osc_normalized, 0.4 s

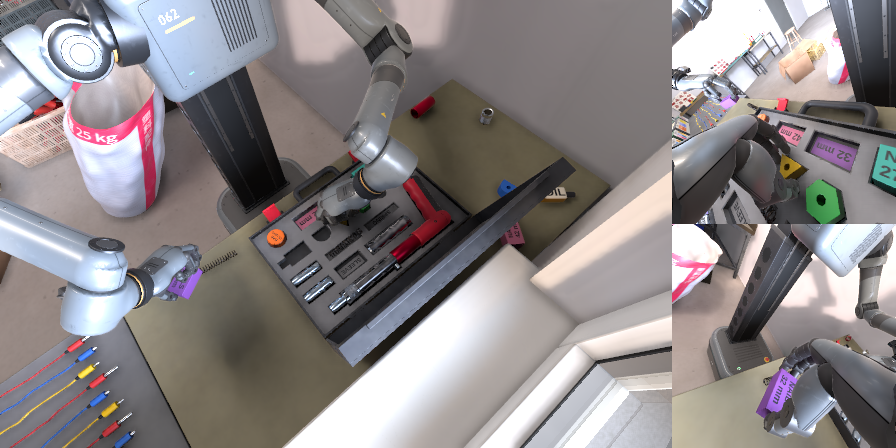R 380 -337 81, 1 0 -100, -54 84 0, 59, tips 17 8 123, 27 84 125, 6 84 124, -14 42 56. L 461 17 36, -1 0 -100, 52 85 0, 35, tips 17 -20 123, 26 -75 125, 6 -69 125, -13 -42 58. Base. Camera 793 -200 758, -39 24 -89, 63 77 -7

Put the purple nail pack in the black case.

[0.034, 0.620, 0.044, -0.010, -0.001, -0.232, 0.07, 0.000, 0.000, 0.000, 0.000, 0.000, 0.000, 0.000, 0.000, 0.000, 0.000, 0.000, 0.000, 0.002, -0.002, 0.084, 0.000, 0.000, 0.000, 0.18, 0.000, -0.010, 0.000, -0.002, 0.029, 0.000, 0.000, 0.008, 0.001, 0.001, 0.008, 0.028, 0.000, 0.000, 0.000]
